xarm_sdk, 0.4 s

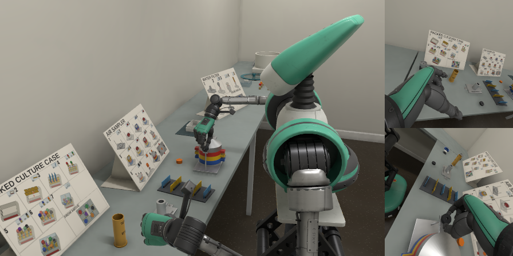R 369 -457 132, 1 0 -100, 46 89 0, 10, tips 12 29 124, 15 64 125, 7 43 68, -10 40 61, -21 39 55. L 377 284 242, 0 -82 -57, -100 1 -1, 68, tips 15 9 124, 15 -103 125, 6 -44 74, -10 -40 66, -21 -39 60. Base. Camera 155 1067 828, 17 -92 -36, -98 -17 -1
right.set_servo_cartesian([368.9, -457.1, 131.9, 179.9, 0.4, 152.3])
right.set_gripper_position(87)
right.move_thumb(11.8, 28.8, 123.7)
right.move_index(15.4, 63.9, 125.0)
right.move_middle(6.5, 43.5, 68.1)
right.move_ring(-9.5, 40.0, 60.7)
right.move_little(-20.6, 39.1, 54.6)
left.set_servo_cartesian([376.7, 283.6, 242.2, -179.3, -55.3, -91.1])
left.set_gripper_position(601)
left.move_thumb(15.0, 9.5, 123.8)
left.move_index(14.6, -103.0, 124.5)
left.move_middle(6.2, -43.7, 73.9)
left.move_ring(-10.1, -40.0, 65.9)
left.move_little(-21.2, -38.9, 59.6)
base.move(0.0, 0.0, 0.0)

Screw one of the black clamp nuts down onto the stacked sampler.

right.set_servo_cartesian([366.4, -458.0, 128.4, 180.4, 0.3, 104.0])
right.set_gripper_position(0)
right.move_thumb(17.8, 34.6, 122.7)
right.move_index(16.0, 59.4, 124.2)
right.move_middle(6.6, 44.5, 64.1)
right.move_ring(-9.9, 40.9, 56.7)
right.move_little(-20.9, 40.2, 51.9)
left.set_servo_cartesian([377.5, 284.3, 241.6, -179.3, -55.3, -91.1])
left.set_gripper_position(598)
left.move_thumb(14.9, 9.6, 124.1)
left.move_index(14.6, -103.0, 124.6)
left.move_middle(6.2, -43.5, 73.5)
left.move_ring(-10.2, -40.1, 65.7)
left.move_little(-21.5, -38.7, 59.7)
